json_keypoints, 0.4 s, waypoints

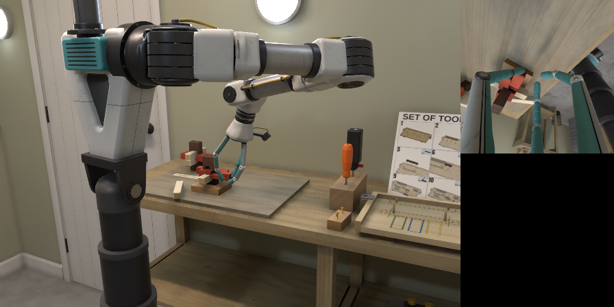R 426 -3 81, -6 31 -95, -99 -15 1, 33, tips 0 -38 199, 13 8 199, -13 7 200. Base. Camera -573 -800 505, 76 60 -26, 61 -79 -3
{"arm": {"points": [433.0, -39.2, 194.7, 451.8, 1.4, 80.3, 399.7, -6.7, 81.0], "thumb": [0.0, -38.0, 199.4], "index": [13.0, 7.5, 199.1], "middle": [-13.3, 7.4, 199.7]}, "base": [0.0, 0.0, 0.000]}

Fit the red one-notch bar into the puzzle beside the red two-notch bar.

{"arm": {"points": [428.9, -15.2, 194.9, 447.7, 25.5, 80.4, 395.2, 17.2, 81.2], "thumb": [0.0, -37.9, 199.5], "index": [13.2, 7.6, 199.1], "middle": [-13.6, 7.5, 199.8]}, "base": [-0.1, 0.1, 0.000]}
